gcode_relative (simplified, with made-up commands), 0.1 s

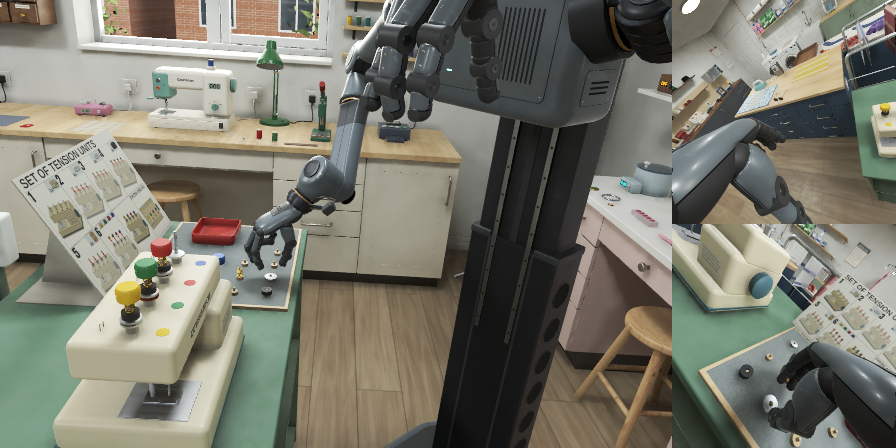R 318 -346 61, 3 -1 -100, 93 -37 4, 34, tips 16 21 123, 26 72 125, 6 72 124, -13 40 66. L 548 258 541, 0 0 -100, -100 0 0, 96, tips 17 13 122, 29 -106 123, 6 -107 125, -18 -107 121. Camera 858 515 597, -59 -70 -40, -78 62 6

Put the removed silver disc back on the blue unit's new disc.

T1 G91 G1 X0.0 Y-0.9 Z-5.1 A0.0 B0.0 C0.0 S34.7
